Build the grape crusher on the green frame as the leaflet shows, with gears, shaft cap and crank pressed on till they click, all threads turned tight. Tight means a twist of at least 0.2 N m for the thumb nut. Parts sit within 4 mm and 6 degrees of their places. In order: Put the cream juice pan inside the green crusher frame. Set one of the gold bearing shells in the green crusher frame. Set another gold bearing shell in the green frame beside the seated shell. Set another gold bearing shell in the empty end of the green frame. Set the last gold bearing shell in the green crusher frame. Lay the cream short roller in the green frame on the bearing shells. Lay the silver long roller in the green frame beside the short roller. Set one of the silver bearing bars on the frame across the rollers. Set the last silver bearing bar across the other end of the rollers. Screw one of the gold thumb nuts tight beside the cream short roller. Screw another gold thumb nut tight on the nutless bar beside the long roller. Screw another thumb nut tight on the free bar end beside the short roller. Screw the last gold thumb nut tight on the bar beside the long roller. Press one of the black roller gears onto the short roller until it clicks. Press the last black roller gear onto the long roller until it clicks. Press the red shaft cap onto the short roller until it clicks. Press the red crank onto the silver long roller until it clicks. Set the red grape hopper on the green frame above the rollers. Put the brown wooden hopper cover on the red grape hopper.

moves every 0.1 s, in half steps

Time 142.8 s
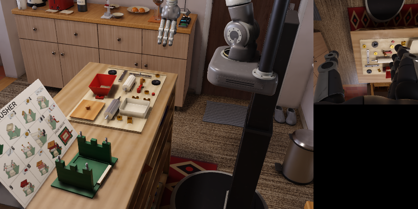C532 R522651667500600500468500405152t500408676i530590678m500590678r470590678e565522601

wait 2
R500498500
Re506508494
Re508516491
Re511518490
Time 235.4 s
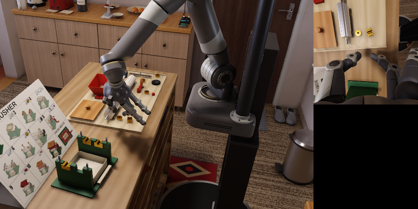C532 R466691536504594533595507470024t500475676i530622659m500522678r470624657e531558536

R542550583510460483500
R538556574509466485500
R526552550505474487500e474514494
R513544526504484493500
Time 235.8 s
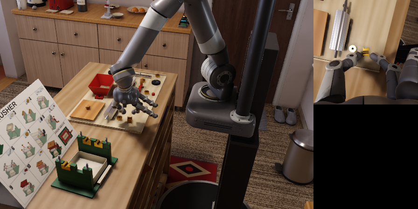C532 R473703552505592539600496497024t500475676i530622659m500522678r470624657e527560537

R506526510
R503508502500498500500
hold
R500498500
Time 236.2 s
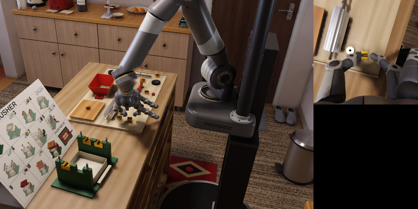C532 R474706554504591540600495501024t500475676i530622659m500522678r470624657e525561536

R498502499
R500516500501502498500
R500528500
R499532502
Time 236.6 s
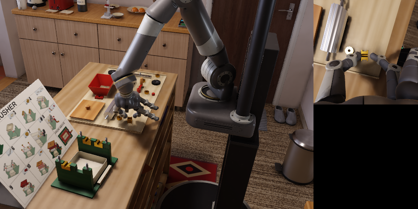C532 R474710553506591541600494500024t500475676i530622659m500522678r470624657e522563535

R500528500
R500516500
hold
R503506499500500500500
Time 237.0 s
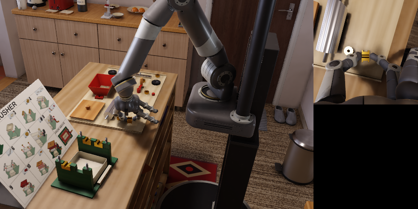C532 R474713554505591541600495500023t500476675i530622659m500523678r470624657e519564534

hold
Rt500498501
Rt500502501i500502498m500496500
R503506499t500503501m500495500
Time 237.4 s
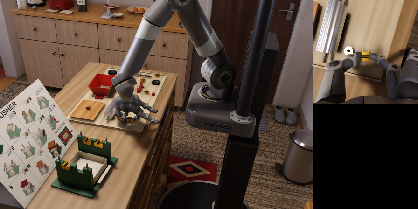C532 R474713554504591541600496500022t500476675i530622659m500522678r470624657e519564534

R503508499t500504500
R504510500t500505500i500503497m500495500
Rt500503499m500495498
Rt500510496i500500499m500483493r500495504
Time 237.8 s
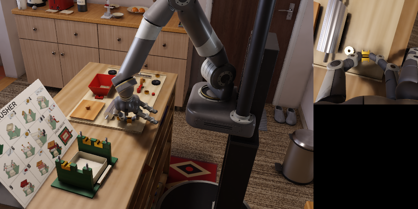C532 R474713554504591541600496500017t500478676i530621660m500518678r470624657e519564534

Rt500518493i500497503m500473487r500493506
R507506500t500521491i500494505m500471485r500492506
R507502500t500520492i500494505m500472486r500492506
R504494500i500493505r500492506
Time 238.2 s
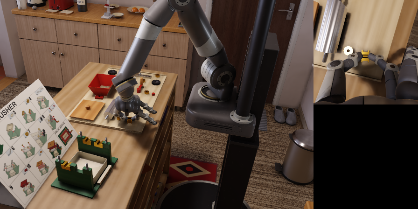C532 R474713554504591541600495500013t500479675i530614666m500516677r470615665e520564534

R503484499t500520492i500494504r500492505
R500480500t500515495i500495503m500479491r500492505
R500482500t500509497i500494504m500488495r500492505
R500488500i500494504m500487495r500492505
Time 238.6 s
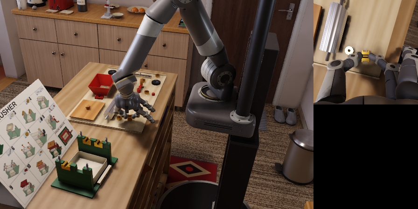C532 R474709553505591541600495500014t500479675i530607671m500517677r470605671e522562535

Rt500512496m500483493r500492505
Rt500514495i500499501m500480491r500492504
Rt500516494i500501499m500477490
R500496500t500518492i500502498m500472486r500496502
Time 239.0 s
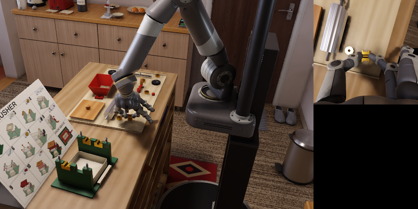C532 R474709553505591541600494500014t500480675i530604673m500517677r470597675e523562535

R499476497499506502500t500519492i500502498m500471486
R494452490496512502500i500498501
R488434470495522504500i500495503r500499500
R479428448492532505500
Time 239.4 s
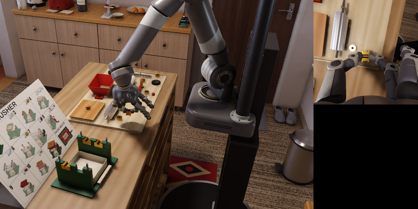C532 R473698549508593537599497487013t500480675i530602674m500517677r470595676e529559537

R472436433491538507500
R469446423491542507500
R466456417492544505500
R465464414491548504500
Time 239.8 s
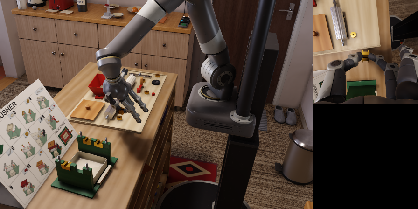C532 R466686531514595528590500455013t500480675i530600675m500517677r470595676e530558536

R464470411491550504500
R464474411492552502500
R464478411493552500500e468520472
R462480410493554500500e467522469
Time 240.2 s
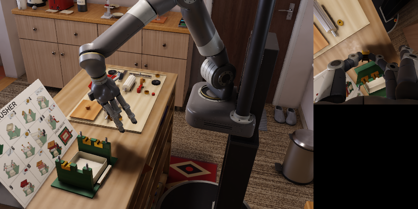C532 R459680510521597515565497424013t500480675i530600675m500516677r470595676e524562531

R462484410494554499500
R464486411495554497500
R462490410496554495500
R462492410497552494500
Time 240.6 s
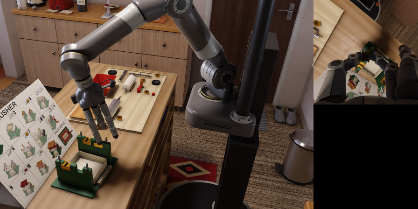C532 R451677490528596502528494404013t500480675i530600675m500516677r470595676e516569524

R463494409498550492500
R463496409496548491500
R462500410497546489500
R462504410499544490500e462558459
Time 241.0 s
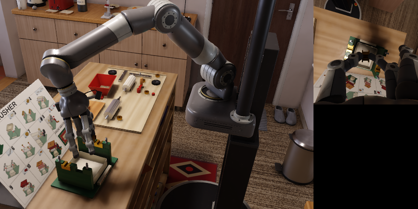C532 R444676471534594491495492400013t500480675i530600675m500516677r470595676e506579517

R462510410501540491500e464562455
R467514415501534491500e462566461
R474520438500524493500e470556473
R483524462498516496500
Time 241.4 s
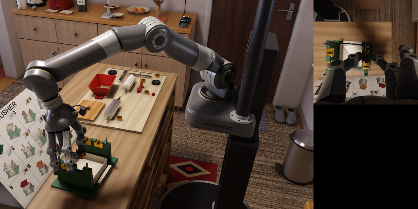C532 R438679453537591484470495405013t500480675i530600675m500516677r470595676e498594507

R493516484
hold
R499500502
hold
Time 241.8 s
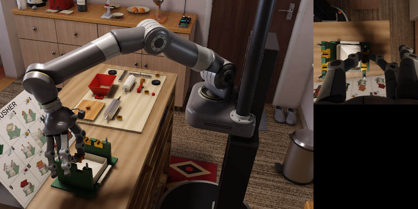C532 R437681450537591482467494406013t500480675i530600675m500516677r470595676e497596507

R500504500
R502518501497502501500
R501534503496502500500
R499536502
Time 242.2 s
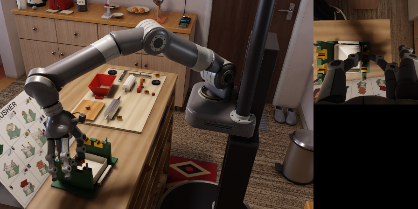C532 R437685450537591480466493406013t500480675i530600675m500516677r470595676e497596507

R499534502
R500528500
R499524502
R499522502
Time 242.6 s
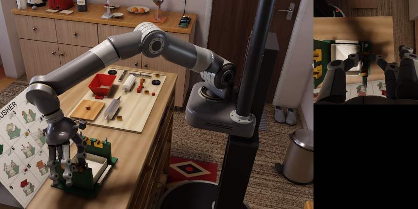C532 R437692450537591479466493406013t500480675i530600675m500516677r470595676e495598507

R499520502
hold
R499502502
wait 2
Rt500513495i500499500m500484493
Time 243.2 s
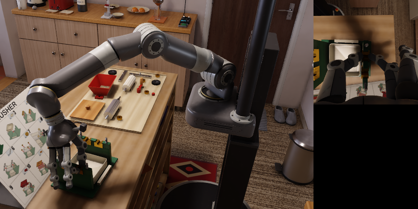C532 R437694450537591479466492406013t500480675i530600675m500517677r470595676e495599507

Rt500498503i500497501m500498501r500499501
Rt500462509i500494502m500523507r500497501
Rt500443507i500493503m500555506r500496502
Rt500439498i500494502m500558501
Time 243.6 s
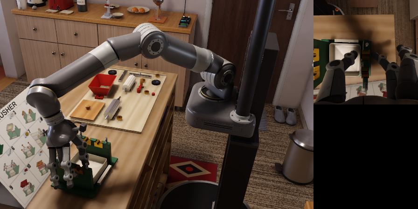C532 R437694451537591480466493406065t500452684i530594677m500540685r470592677e495599507

Rt500458493m500538497
Rt500476493m500525494
Rt500487495m500517495
Rt500492497
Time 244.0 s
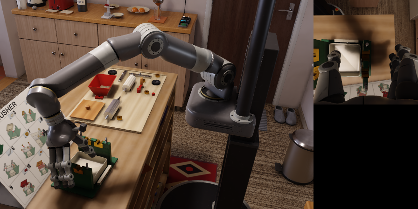C532 R437694451537591479466493406151t500411678i530590678m500585680r470591678e495599507

R496490502t500505498i500491500m500495498r500491500
R489470507t500510499i500487500m500490499r500488500
R484452516502502501500t500510499i500488500m500490499r500489499
R482440527503506502500t500509499i500489499m500490499r500490499
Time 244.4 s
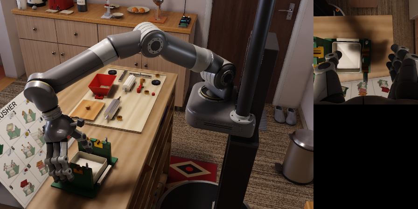C532 R434688452536591480465493406137t500418676i530578678m500579678r470579678e495598508

R489440547503508502500t500508500i500488500m500488500r500489500
R497446572507512504500t500507500i500488500m500488500r500488500
R507454590510516503500t500507500i500487500m500488500r500488500e536436530
R512464598510516503500t500507499i500488500m500488500r500488500e540438531
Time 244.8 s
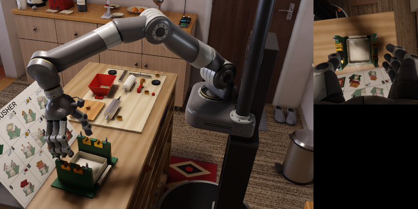C532 R433676467532593481457496410114t500427676i530563678m500564678r470565678e500586514

R515476600510518503500t500508499i500488500m500488500r500488500
R516482602511518504500t500509499i500488500m500488500r500488500
R519486602511520504500t500510500i500488500m500488500r500488500
R522488601510522506500t500510500i500488500m500488500r500488500
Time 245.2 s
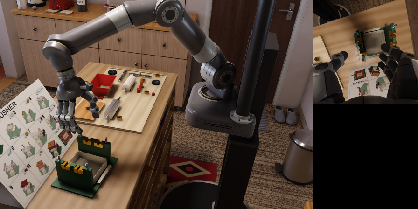C532 R436672490525595483444500417090t500436676i530548678m500550678r470550678e510574523

R521492603510522506500t500511500i500488500m500488500r500488500
R521494603510522506500t500511500i500495500m500489500r500489500
R521496603512524507500t500511500i500495500m500495500r500495500e541468522
R522498601512524507500t500512500i500496500m500496500r500496500e542470520
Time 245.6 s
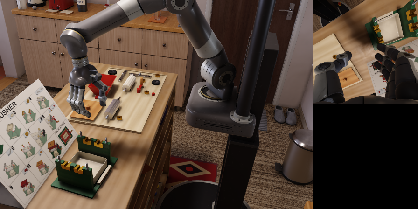C532 R440671513517598486429502429066t500448676i530539678m500537678r470538678e519565530

R524500600510524506500t500512500e540474523
R523502602509526508500t500501500i500499500m500499500r500499500
R523504602508526510500t500505499i500496499m500496499r500496499
R524504600508526510500t500503500i500499500m500499500r500499500
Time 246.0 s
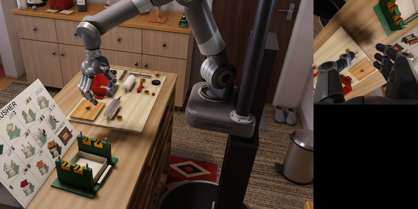C532 R445671536508599490417501445056t500456676i530535678m500535678r470536678e528559536

R524504600508526510500t500505500
R524506600508526510500t500504500i500501500m500501500
R524510600507526509500t500507499i500497499m500497499r500497499
R524512600507526509500t500502500i500501500m500501500r500501500
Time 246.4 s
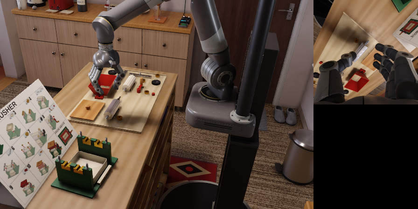C532 R450673558499600494407497463049t500462675i530534678m500534678r470535678e534556542

R523512602506526510500r500501500
R524512600505526512500
R525514599505526512500
R525518599504524509500e499500513
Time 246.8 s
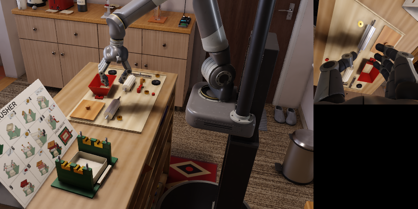C532 R454675578490600498403490480049t500463675i530535678m500535678r470535678e538555547

R525520599504522509500e492502514
R525522599503524511500e491504520
R525522599501524510500
R525526599501520510500
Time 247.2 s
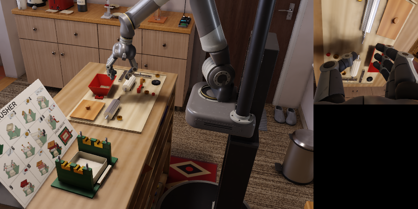C532 R459680601483598501402483498050t500462676i530535678m500535678r470535678e535556552

R523532595501520510500
R524538593501520510500
R523544590501518510500
R523554583501516510500
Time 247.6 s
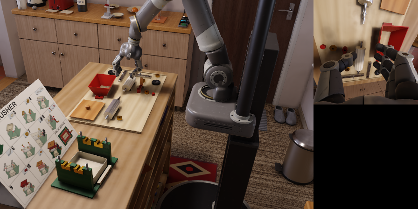C532 R464689625475597505404475515050t500462676i530535678m500535678r470535678e528559561

R516556563500512507500
R509548536501508505500
R502532515501506503500
R501514503
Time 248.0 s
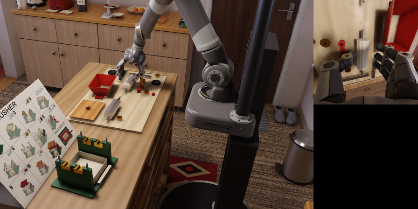C532 R467699634472596506407472521050t500462676i530535678m500535678r470535678e522564570

hold
hold
hold
hold
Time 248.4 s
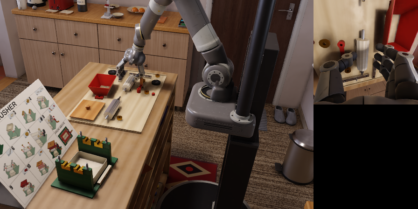C532 R466700635472596507407471522050t500462676i530535678m500535678r470535678e522564570

R500514500501500503500
R498530499501498503500
R498538499e479516516
R500538500
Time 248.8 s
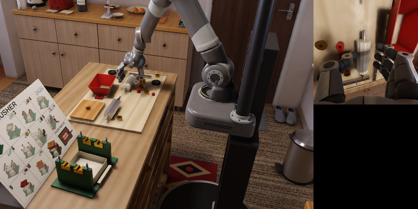C532 R466706635471595506407470521050t500462676i530535678m500535678r470535678e520566572

R500534500
R503528499
R500514500
hold
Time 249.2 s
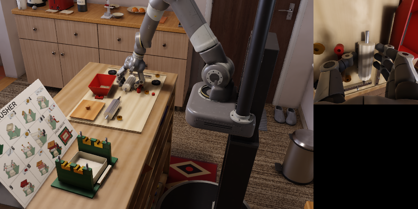C532 R466711635471596507407470521049t500463675i530535678m500535678r470535678e517569575

R498504499
hold
Rt500503501i500496500m500496500r500496500
R497506498
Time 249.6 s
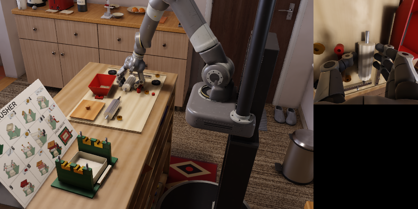C532 R466711635471596507407471521048t500464675i530535678m500535678r470535678e517569575

R497508498t500504500i500495500m500495500r500496500
Rt500504500i500495500m500495500r500496500
Ri500498500m500498500r500498500
R497506498t500512497i500494498m500494498r500494498
Rt500521494i500490497m500490497r500489497
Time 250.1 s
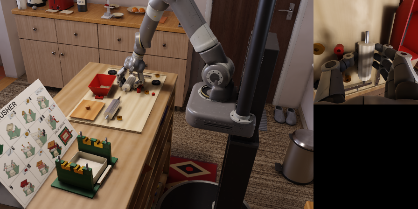C532 R466711634471596507407471521041t500467675i530532678m500532678r470532678e517569575

R497502498t500523493i500488497m500488497r500488497
R498498499i500488497m500488497r500488497
R498490499i500487497m500487497
R500482500
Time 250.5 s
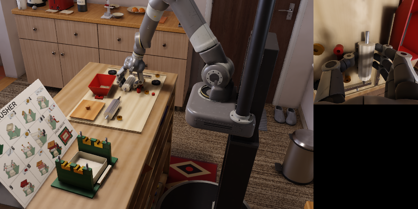C532 R466711634471596507407471521040t500468675i530531678m500531678r470531678e517568575

R500478500t500523492
R500480500
R500484500
hold
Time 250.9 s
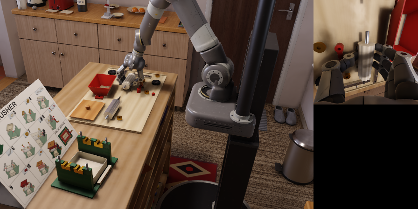C532 R466707634471595506407470521040t500468675i530531678m500531678r470531678e519567573

hold
hold
R499472490
R496448475501500498500
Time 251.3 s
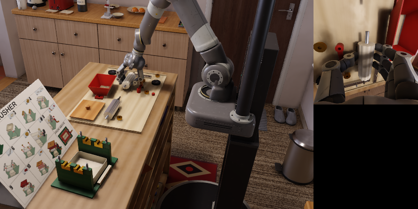C532 R466705634471595506407470521040t500468675i530531678m500531678r470531678e520566572

R489438447499502497500
R481442422499502495500
R476450407
R477458401500500496500
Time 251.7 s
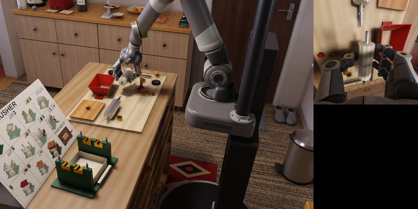C532 R462693618473596506406473522040t500468675i530531678m500531678r470531678e528559558

R476464400499502495500
R474468399499502495500
R475472397499500495500e526490453
R478474396497500494500
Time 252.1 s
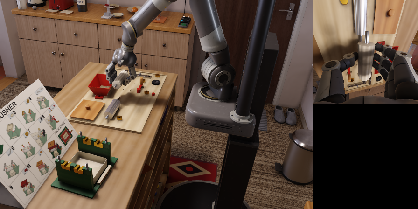C532 R458685595477597506406476523040t500468675i530531678m500531678r470531678e535555547

R477476398497502494500
R474478399499502495500
R475480397499502495500
R476480395499502495500
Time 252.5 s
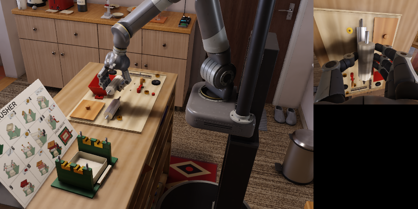C532 R453681572482598505405481525040t500468675i530531678m500531678r470531678e540554540

R475482397497502494500
R475482397
R475484397499500495500
R476484395497502494500e488512458
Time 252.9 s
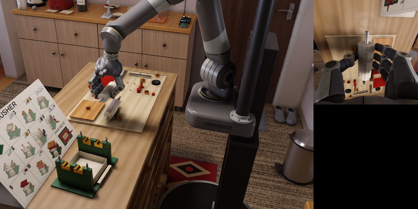C532 R448677549486599504405485527040t500468675i530531678m500531678r470531678e539555533

R476488395497502494500
R476488395499500495500
R475488397499500495500
R475490397498502496500
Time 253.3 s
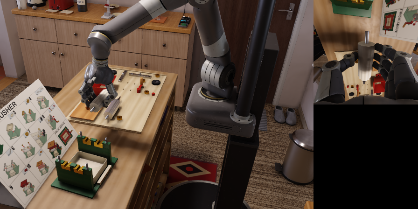C532 R443675525491600503404490528040t500468675i530531678m500531678r470531678e536559524

R475492397498502496500
R476492395499502495500
R476494395499502495500
R476498395498500496500e474534450
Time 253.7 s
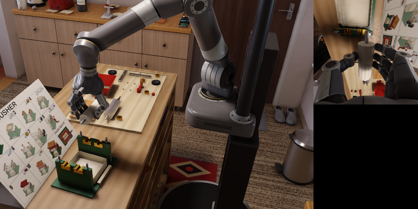C532 R438674501495600502405495530040t500468675i530531678m500531678r470531678e530564514

R475500397498500496500e473538447
R475502397498502496500
R476510400498502496500
R477516405
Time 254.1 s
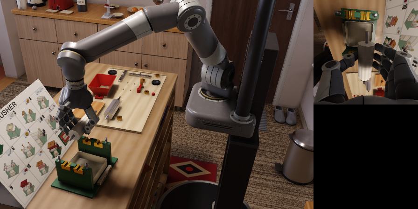C532 R433675478499600501405498531040t500468675i530531678m500531678r470531678e524574502

R483522430498500499500
R490524457498500499500
R496514484
R499502497
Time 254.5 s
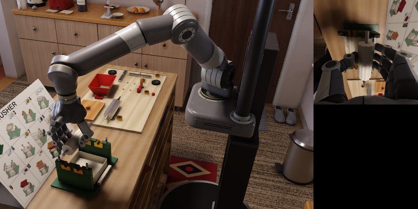C532 R430680467500600500405500531040t500468675i530531678m500531678r470531678e520581497

hold
hold
hold
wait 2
R501496503
